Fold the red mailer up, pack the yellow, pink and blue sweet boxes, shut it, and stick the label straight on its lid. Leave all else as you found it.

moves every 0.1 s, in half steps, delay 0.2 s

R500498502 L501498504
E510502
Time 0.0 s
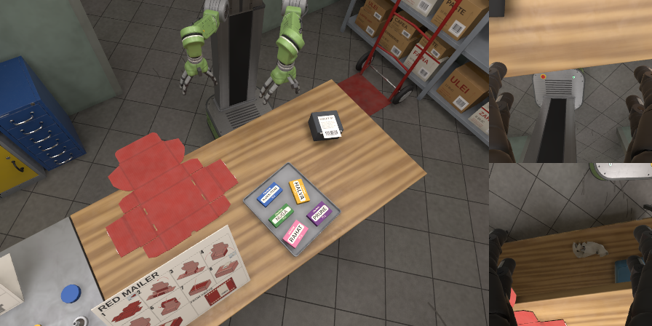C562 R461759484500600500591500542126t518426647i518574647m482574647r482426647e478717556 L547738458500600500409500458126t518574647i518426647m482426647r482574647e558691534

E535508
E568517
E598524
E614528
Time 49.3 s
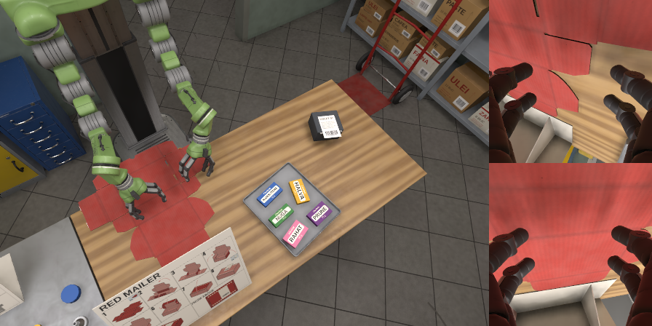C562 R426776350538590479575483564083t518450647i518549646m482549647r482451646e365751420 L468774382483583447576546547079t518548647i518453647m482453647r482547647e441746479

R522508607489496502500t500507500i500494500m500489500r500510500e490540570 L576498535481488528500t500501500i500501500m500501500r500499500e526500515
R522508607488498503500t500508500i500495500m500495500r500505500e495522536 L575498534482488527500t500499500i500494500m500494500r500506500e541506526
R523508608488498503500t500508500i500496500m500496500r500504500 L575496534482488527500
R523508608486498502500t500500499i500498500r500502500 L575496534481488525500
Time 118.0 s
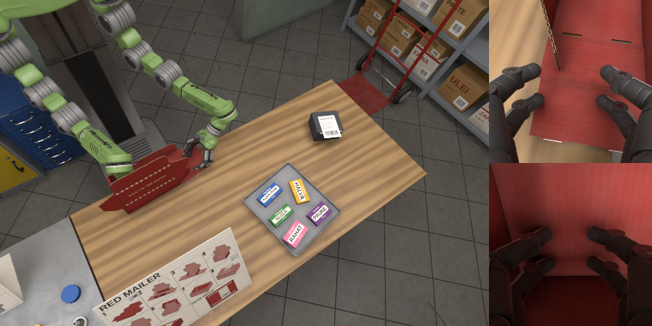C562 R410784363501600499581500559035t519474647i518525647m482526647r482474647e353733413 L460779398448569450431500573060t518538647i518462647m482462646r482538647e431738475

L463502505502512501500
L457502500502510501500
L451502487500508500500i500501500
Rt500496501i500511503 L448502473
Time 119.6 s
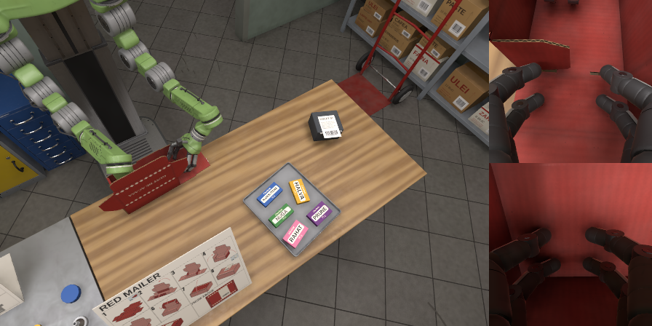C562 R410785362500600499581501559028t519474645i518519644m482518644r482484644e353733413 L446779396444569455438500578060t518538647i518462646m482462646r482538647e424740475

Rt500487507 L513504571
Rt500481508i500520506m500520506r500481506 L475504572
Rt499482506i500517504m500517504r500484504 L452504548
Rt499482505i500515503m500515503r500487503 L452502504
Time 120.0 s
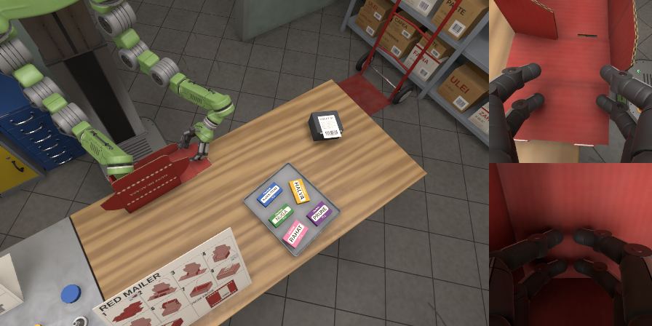C562 R411785363500600499581501559016t519484644i518515643m482516644r482483644e353733413 L454780413444569455437501578060t518538647i518462646m482462646r482538647e424741485

Rt500481505i500514504m500513503r500488503 L455502473
Rt500481504i500512503r500490502 L461502465
Rt500481504r500491502 L477500466
Rt500482503m500507502 L505498463
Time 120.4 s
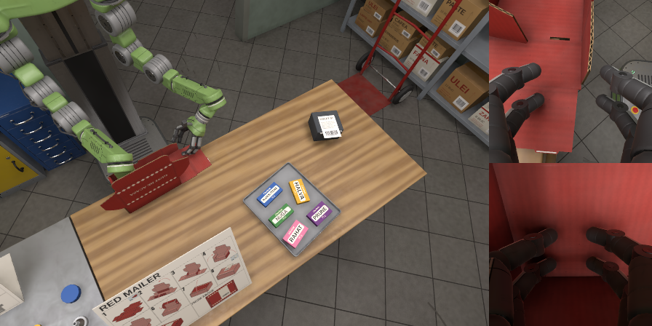C562 R411785363501600499581500559029t518479646i518525645m482526646r482475646e353733413 L446780415444570455438501578060t518538647i518462646m482462646r482538647e418742487

Rt500483503 L518500457
Rm500506502 L516502453
Rt500485502i500507502m500505501r500496501 L506500451
Rt500487502r500498501 L495500449
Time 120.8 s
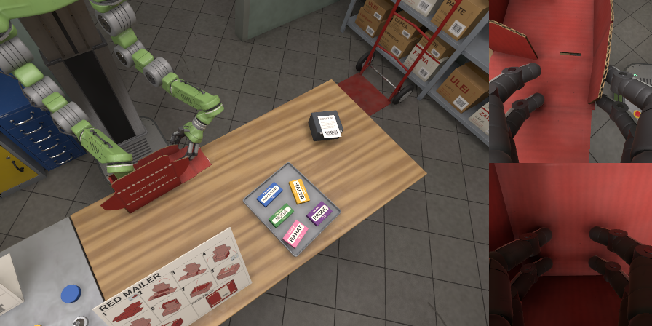C562 R411784363500600499581500559039t518472647i518528646m482528647r482470647e353732413 L446780406443569456438500579061t518539647i518462646m482462646r482538647e422741481

Rm500504501r500499501 L481500452t500498500
Rt500489502r500500501 L466500454
Ri500506503 L456498454t500497500e482512484
Rt500491502i500505503m500503502r500501501 L449498457i500501500e478514486
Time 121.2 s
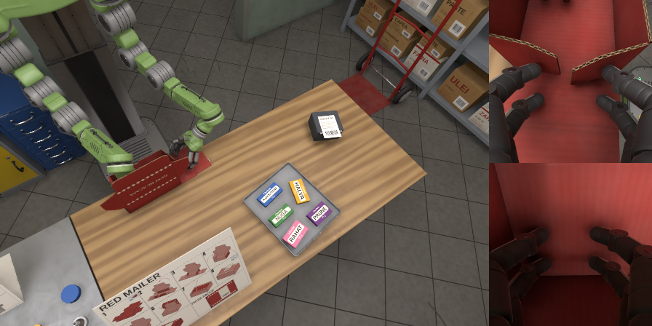C562 R411784363500600499581500559041t519471647i518528646m482528647r482470647e353732413 L445780397443569456438500579062t518540647i518462646m482462646r482538647e423740476

Rm500502501r500502500e494518501 L446500458e477512487
Rt500493501i500504502m500501501 L446498458
Rt499495501r500503500 L479498481t501501500
L535500523i500499500
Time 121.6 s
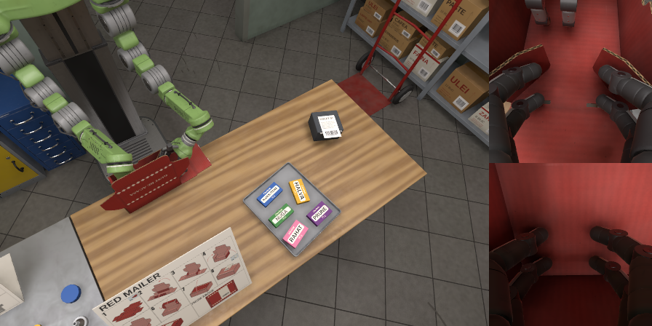C562 R411784363501600499581500559042t519470648i518528647m482529648r482470647e353733413 L435779388444570455438500578058t518536647i518463646m482462646r482538647e418742473

Rt499496501i500502501m500499500r500504500 L575498556t501502500
Rt500497501m500498500r500504500 L585494567t500502500
Rt500498500i500501501 L572478566500502500500t499500500i500500501m500501500r500499500
Rt500499500m500497499r500505499 L549458561498502499500i500501500
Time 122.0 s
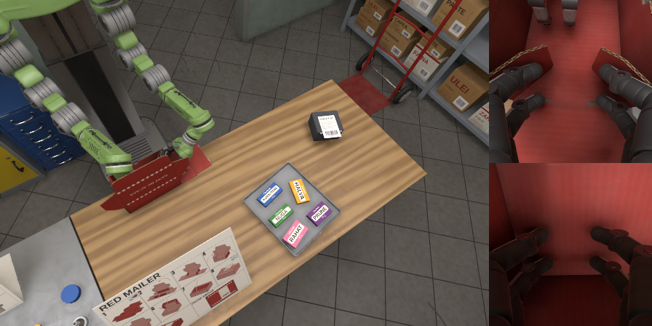C562 R411784363501600499581499559042t518470647i518529647m482529648r482471647e353733413 L439779392444570455438500578058t519537646i518463646m482462646r482538647e421741474

Ri500500501r500506499 L530458553494508494500i500501500
Rt500501500m500496499 L516476541486514488500
Ri500499502r500505500 L509494530481520485500
Rt500502501i500498502m500499500 L505504525478522483500
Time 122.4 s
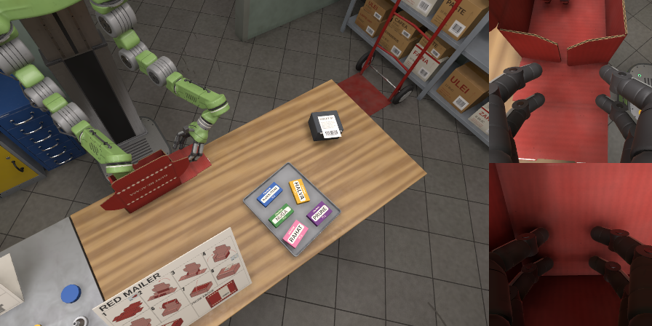C562 R411784363501600499581499559042t518470647i518529647m482528647r482473647e352733413 L451772405444569454440504580058t518537647i518463647m482463646r482538647e425736480

Rr500501500 L506506523476524482500
Rt500503500i500497501 L506506523475524484500
Rt500504500r500498500 L505506522475522484500
Ri500496501r500497500 L505508522476522482500
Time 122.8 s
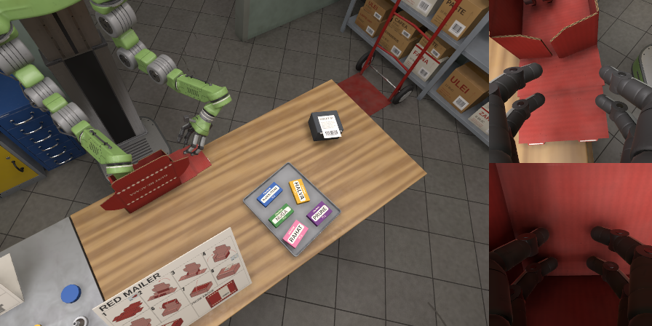C562 R411784363501600500581500559042t518471647i518529647m482526646r482477647e353732413 L453771412445568451455524586058t518537647i518463647m482463646r482537647e424739484

Rt500505500i500495501 L506508523476522482500
Rr500498500 L506506523476524482500
Rt500506499i500494501 L505506525476524482500
Ri500493500 L505508525475522484500
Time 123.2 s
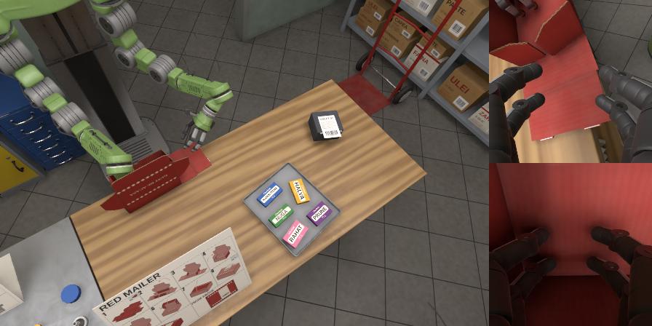C562 R411784363501600500581500559042t518471647i518529647m482526647r482475647e353732413 L455773417446566448474546585058t518537647i518463647m482463646r482537647e423743488

Rt499507499 L506508523475522484500
Ri500492500 L506506523476522482500
L506506523476522482500
Ri500491500 L506506523476522482500
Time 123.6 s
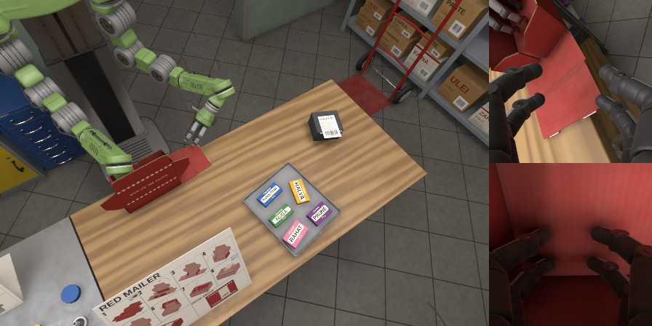C562 R411784363501600500581499559040t518473647i518529647m482526647r482474646e353732413 L457774423445563444498566576058t518537647i518463647m482463646r482537647e423747492

Rt500505499 L505508522476524482500
Ri500490500 L506508523475524484500
L506506523475522484500
Ri500490500 L506506523476522482500e505492510
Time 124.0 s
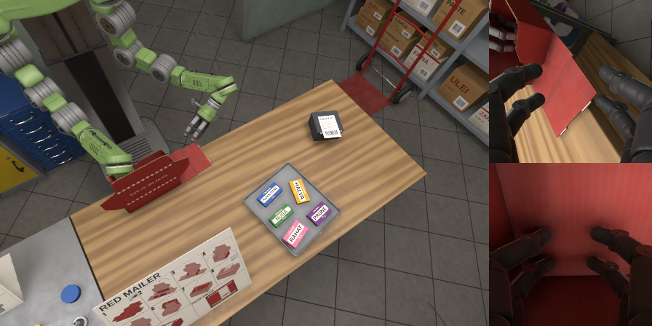C562 R411784363501600500581499559039t518474647i518529647m482526647r482474646e353733413 L458775428444560443517576563058t518537647i518463647m482463646r482537647e423748494

Re497514505 L511516527478518486500e508486513
Rt501499501r500503501 L525534535483510494500e516498515
Rt501497501i500490500 L525538531488502500500e517510514
Rt500496501 L513520513496500499500
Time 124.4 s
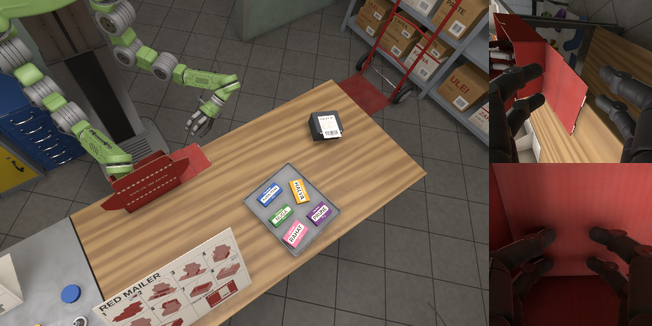C562 R411784363502600500581499559033t518478646i518527646m482526647r482472646e352732413 L460777434442556441535583543058t518537647i518463647m482463646r482537647e424747497

Rt500495501r500504501
hold
Rt500496501
Rr500505500 L499500497500500500500
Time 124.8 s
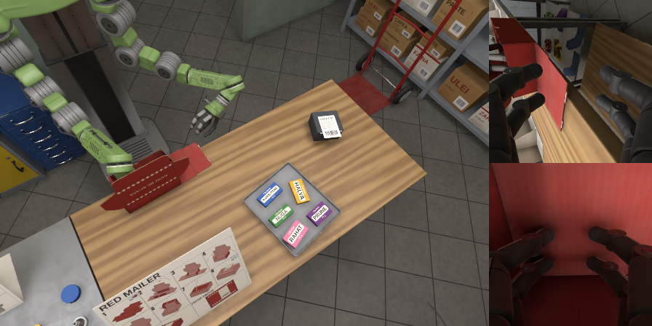C562 R411784363501600500581499559034t518476646i518526647m482526647r482472647e352733413 L464782438441553439537585538058t518537647i518463647m482463646r482537647e426748499

L501506498
Rt500497500r500505500 L509536497499504502500
Ri500489499 L519568493498508503500
Rt500497500r500506500 L512580489495506504500
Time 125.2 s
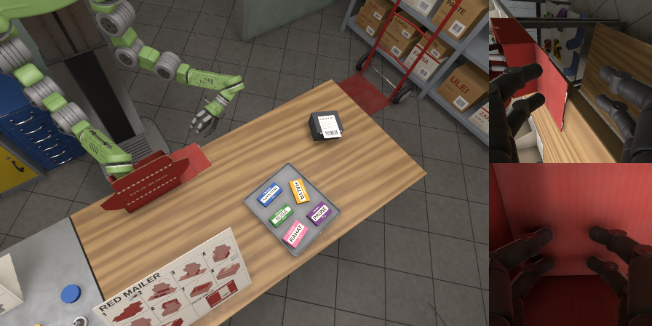C562 R411784363502600500581499558036t518475647i518527647m482526647r482472647e352733413 L464782438441553439537585538058t518537647i518463647m482463646r482537647e427749499

L498574484495504504500
L482550476496504502500
L472520470499506502500
Rt500500501r500507500 L473482475499506502500
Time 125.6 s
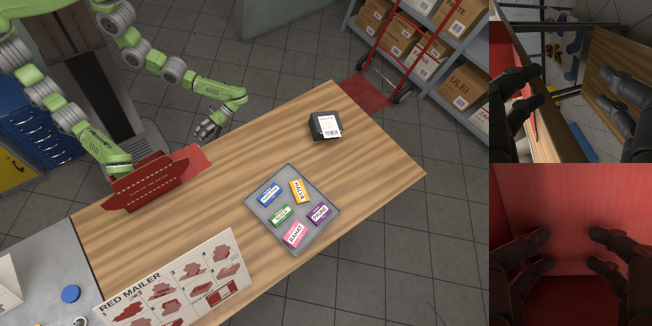C562 R411784363501600499581499558039t518472647i518527647m482526647r482473647e352733413 L466798436436548440535588533058t518537647i518463647m482463646r482537647e433754496

L479452481500504500500
Rt500501500 L482434484501504498500
L480428480501506498500
Rt500501500i500490498r500507499 L476426475505508496500m500497501
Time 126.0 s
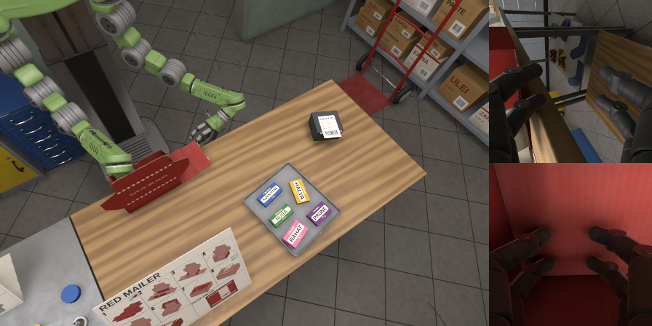C562 R411784363501600499581500558037t519473647i518526647m482526647r482473647e352733413 L461793432434547442536588531058t518537647i518463647m482465646r482537647e430752494

L473428468508510491500
L471432460512510486500
Rt500499501i500500501 L470436451514508483500m500498500
Ri500507501r500504500 L467444445515506481500m500498500
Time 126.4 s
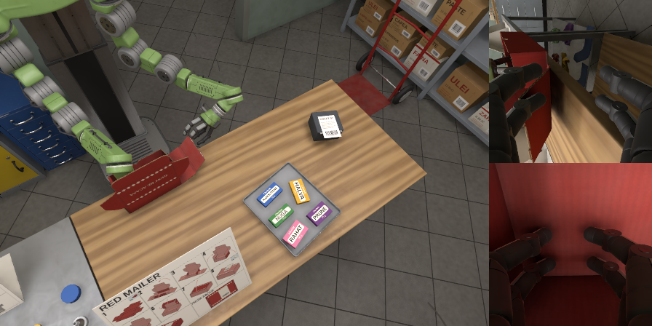C562 R410785362501600499581500558028t519475646i518519645m482527646r482475646e352733413 L456780427433551446540586531058t518537647i518463647m482464647r482537647e428745492

Ri500509501r500503500 L463452443514504483500t500503500i500497500m500495500r500502500
Ri500510501m500498501r500501500e496516502 L460466445512502486500t500504500i500496500m500493500r500504500e477472473
Rt499498501i500509501r500500501 L457480448509500489500m500493500
Ri500508501r500499500 L456496457r500502500
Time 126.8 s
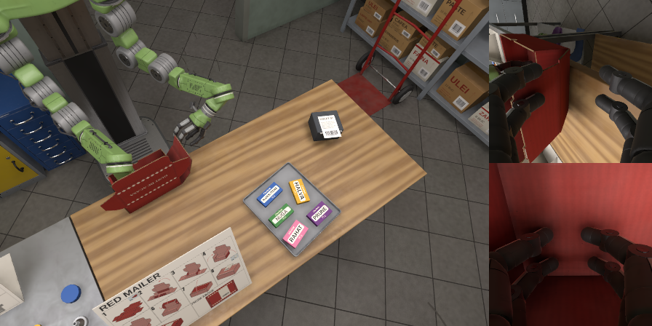C562 R410785362501600498581500559030t519475646i518521645m482527646r482478646e352733413 L449767415439566456554575538060t518538647i518462647m482462647r482538647e423737484

Rt499497502i500507502m500498501r500498501 L455506463m500496500
Ri500506502 L459498464
Ri500506502m500498501r500497501 L464490460m500499500
Rm500498501 L468492458499500497500
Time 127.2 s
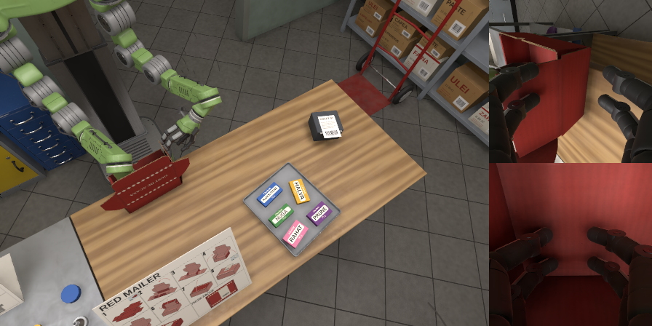C562 R410785363501600499581500559034t519475646i518525645m482527646r482478646e352733413 L440766408441569458556572541065t518541647i518459647m482457647r482541647e419738482

Ri500506502r500496500 L470504459503500495500m500498500
L471516464508500488500
Rr500496500 L474524471513500480500m500499500
Ri500506502 L479528481519498474500m500502500
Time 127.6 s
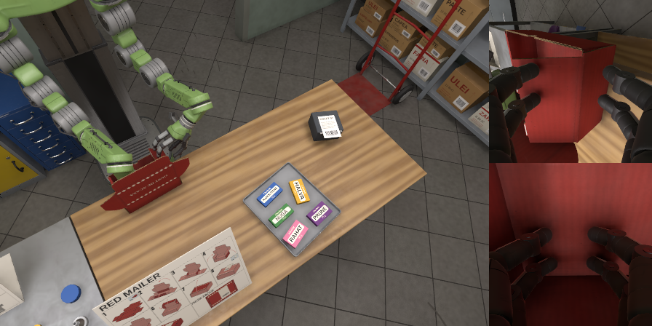C562 R411784363500600499581500559036t519474647i518526646m482526646r482476647e353733413 L434765400442571459557571541065t518541647i518460646m482457647r482541647e417739478

Rr500499500 L486528488520498473500t500497500i500503500m500503500r500497500
Rr500501500 L493524493518500476500t500495500i500505500m500505500r500495500
Rt499497501 L496520495513500480500t501500500m500505500r500499500
Ri500506502 L497518498511500483500t500501500i500505500m500505500r500501500
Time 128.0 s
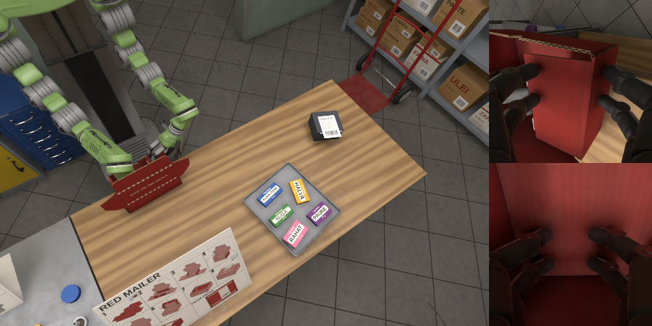C562 R411784363501600499581500559036t519474647i518526646m482526647r482473646e353733413 L430771396456584468568555549064t518540647i518460646m482458647r482540647e412740474

L498516499512500486500t500502500i500499500m500505500
L501512498512500486500i500499500m500505500
L501512498510500485500t500493499i500509499m500509499r500490499
L502512501510500485500
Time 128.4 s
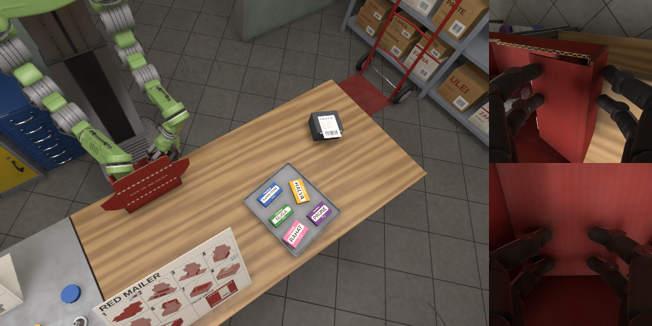C562 R410784363501600499581500558036t518474647i518526646m482526647r482474646e353733413 L430774396467591476574541553061t518540647i518463646m482463647r482539647e410740471

L502510501510500488500t500493500i500510499m500508499r500490499
L503510499510500488500t500495500i500509499m500508499r500493499
Ri500506502 L503510499509500487500
Ri500506502 L503510502509500487500i500506499
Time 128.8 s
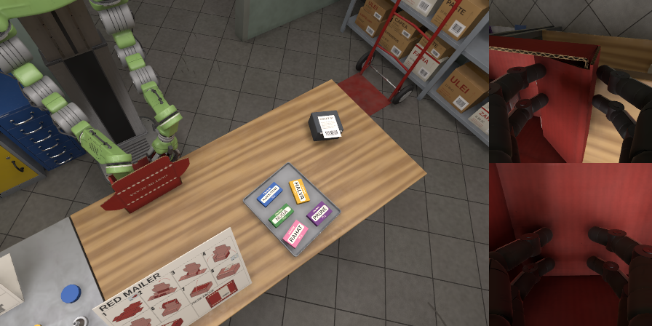C562 R410784363501600499581500558036t518474646i518526646m482526647r482474646e353733413 L430776396477596483578529556049t518533646i518468646m482467646r482532646e408739470

Ri500506503 L503510502509500487500
L504510501508500488500t500495500i500509499m500509499r500494500
Rt499496502 L503510502509500489500r500494500
Rt499496501 L503508502509500489500t500495500i500508499m500508499r500495500
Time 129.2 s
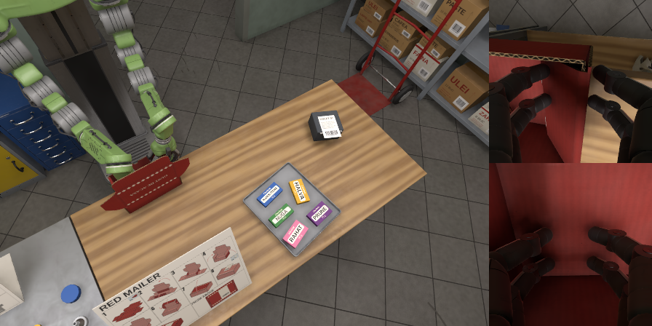C562 R410784363501600499581500558036t518474646i518526646m482526647r482474646e353733413 L431778396486598489580517557042t518530646i518471646m482471646r482527645e406740468

Rm500498500 L504508501507500490500t500495499i500508499m500508499r500495499
Rt499496501 L504506501505500492500t500496499i500508499m500507499r500495499
L502504501t500496499i500507499m500507499r500495499
Lt500496499i500508498m500507498r500494499
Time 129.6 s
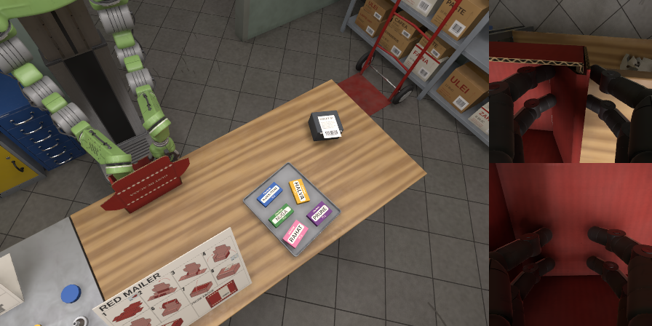C562 R411784363501600500581499558036t518474647i518526647m482526647r482474646e353733413 L432780397494600495581508558030t518524646i518478645m482478645r482522645e405740466

Lt500495499i500509498m500508498r500493499
R500500500500500500500t500497501 Lt500495499i500510497m500509497r500491498
Lt500494499i500510497m500510497r500490498
Rt501500500m500500499 Li500511496m500511496r500489496
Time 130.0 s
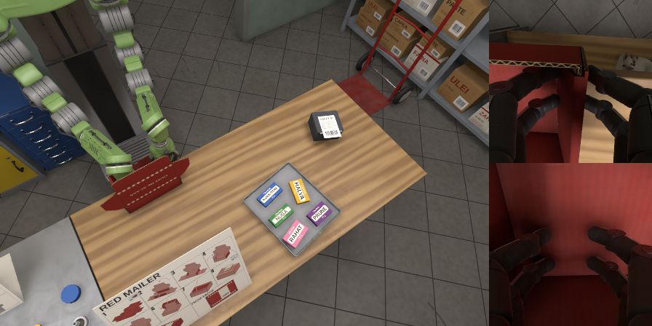C562 R411784363501600500581499559036t518473647i518526647m482526647r482474646e353733413 L432780397496600497581505558021t518519645i518482645m482482645r482518645e404740466

R496504502t501503499i500500499m500501499 Lt500493498i500512496m500512496r500488496
Ri500499499m500502500 Lt500492497i500513495m500513495r500486495
Ri500498499 Lt500491497i500515495m500515495r500485495
Ri500497499 L499504504502500497500i500516494m500516494r500484494
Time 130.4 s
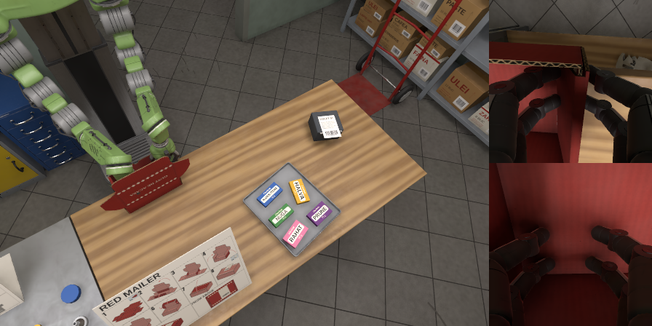C562 R411784362501600500581499559042t518472647i518530648m482525646r482474646e353732413 L433780397496600497581505558019t518518645i518483645m482483645r482518645e404740466

L502506508505500492500t500490496i500517493m500517493r500483493
Ri500497499 L503506509507500493500t500489496i500518492m500518493r500482493
Ri500497499 Li500520492m500520492r500481492
Ri500497500 L503510507t500488495i500521491m500521491r500480491
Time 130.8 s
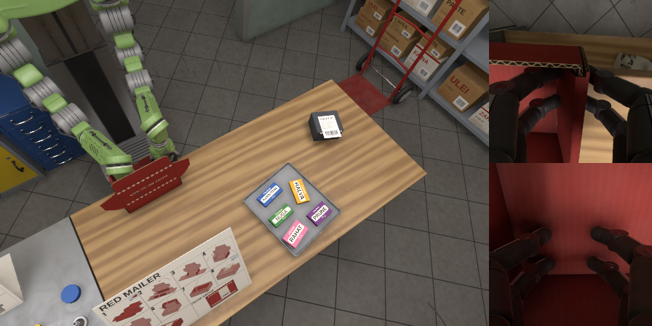C562 R411784362501600500581499559039t519474647i518529647m482526647r482474646e352733413 L433780397498600498581502558018t518518645i518484645m482483645r482517645e403740466

Ri500499500e499502497 L503514507t500487495i500522491m500522491r500479491e498500503
L502516508t500486494i500523490m500523490r500478490
Rt499499500 L503520507i500524489m500524489r500477489
L503524507t500485493i500525489m500525489r500476489
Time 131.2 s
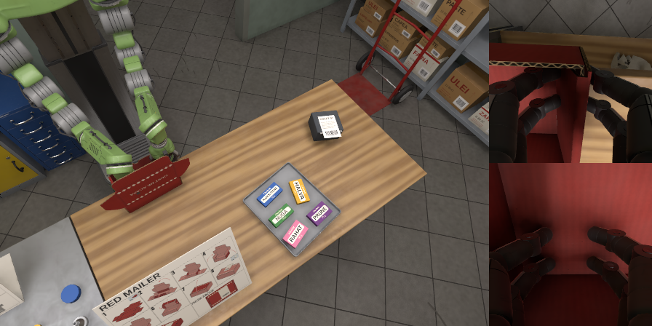C562 R411784362501600500581500558035t519474646i518526646m482526647r482474646e353733413 L433781398499600499581501558017t518517645i518484645m482483644r482517645e403739466

L502526508t500484493i500526488m500526488r500475488
hold
L501524506t500484493i500524488m500524488r500475488
Lt500487494i500519491m500519491r500478490
